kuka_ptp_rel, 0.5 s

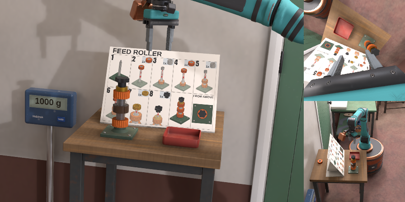R joints -10 18 59 0 102 36, 804 126 311, 0 0 -100, 44 90 0, 66. Base. Camera -6 1515 528, 49 -83 -24, -85 -52 6

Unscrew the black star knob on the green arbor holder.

PTP_REL {A1 -1.80, A2 7.61, A3 -7.82, A4 -0.21, A5 0.25, A6 49.22}
